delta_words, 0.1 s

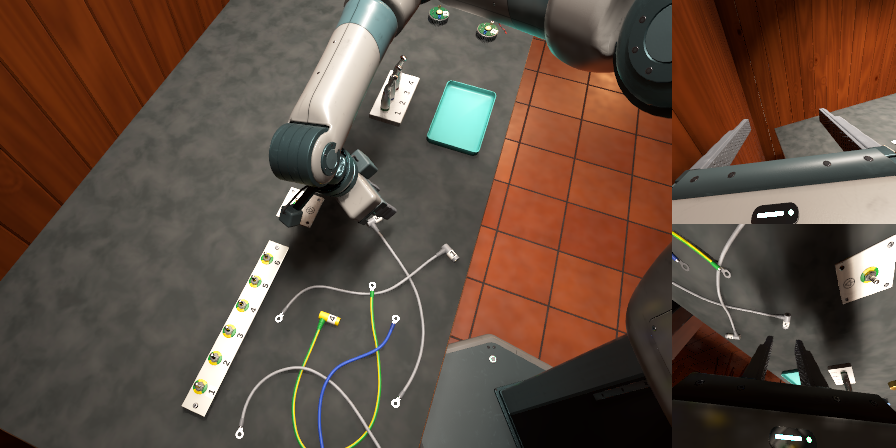R 74 654 403, 44 86 27, -53 0 85, 41. L -202 396 -91, -80 14 59, 59 1 80, 128. Camera 723, 0 88 48, 100 0 0

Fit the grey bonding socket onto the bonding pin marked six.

R right 2 down 11 tipaway 0 L right 0 tipaway 0
